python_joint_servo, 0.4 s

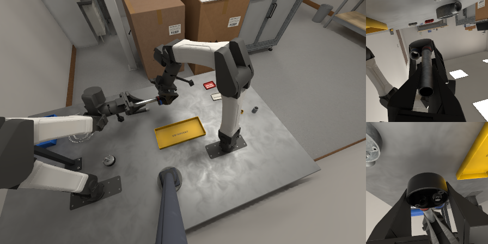R joints 26 15 94 63 60 -73, 364 -98 96, -11 51 -86, -98 -19 1, 64. L joints 26 -1 145 -37 38 -36, 358 23 113, 18 -97 -18, 92 10 38, 19. Camera -96 -22 630, 48 -17 -86, -33 -94 0
right.servo_j([0.452, 0.261, 1.638, 1.096, 1.045, -1.268])
right.gripper.move(0.064)
left.servo_j([0.454, -0.010, 2.528, -0.651, 0.662, -0.633])
left.gripper.move(0.019)

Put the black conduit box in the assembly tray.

right.servo_j([0.454, 0.261, 1.638, 1.099, 1.044, -1.271])
right.gripper.move(0.054)
left.servo_j([0.492, 0.004, 2.660, -0.814, 0.695, -1.487])
left.gripper.move(0.009)
